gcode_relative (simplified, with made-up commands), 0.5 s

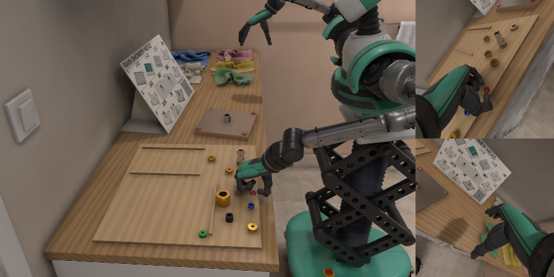R 400 -328 239, 0 0 -100, 100 0 0, 96, tips 15 -12 123, 21 106 124, 4 106 125, -13 107 122, -28 104 102. L 414 397 11, 0 -1 -100, -88 48 0, 13, tips 18 -27 106, 17 -67 108, 7 -44 74, -10 -40 66, -21 -39 60. Base. Camera 446 1185 625, 10 -87 -49, -100 -10 -3

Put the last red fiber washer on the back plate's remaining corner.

T2 G91 G1 X0.4 Y-0.3 Z-8.1 A0.0 B0.0 C0.0 S11.0
T2 M100 (thumb) 0.0 -2.6 -0.7
T2 M100 (index) 0.1 2.3 -0.5
